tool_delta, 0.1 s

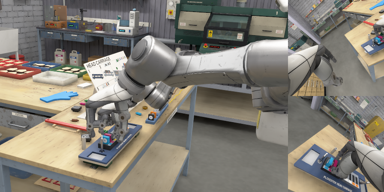R -104 474 971, -1 100 2, -92 -2 39, 11, tips 16 34 133, 16 74 135, 7 49 67, -11 47 60. L -77 323 663, 0 100 0, 97 0 -25, 37, tips 13 -14 134, 16 -88 136, 7 -47 80, -11 -43 71. Base. Camera 551, 2 31 95, 100 -5 0

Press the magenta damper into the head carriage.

R499500487500500500499t500502499i500501500m500500500r500500500 L500501499500500500499t500500500i500500500m500500500r500500500 B500500500
